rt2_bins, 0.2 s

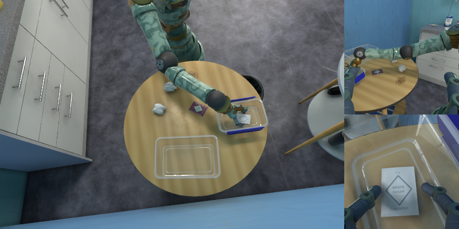R 623 -172 17, 51 38 -77, 59 -81 -1, 40, tips 0 -26 96, 0 25 97. L 379 134 309, -15 -98 -12, -99 15 -1, 83, tips 0 50 96, 0 -49 97. Camera 738 -477 800, -38 13 -92, 65 75 -16

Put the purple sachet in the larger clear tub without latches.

0 126 126 135 127 127 126 94 128 122 128 128 134 128 128 128 128 128 128 128 0 128 128 128 128 128 128
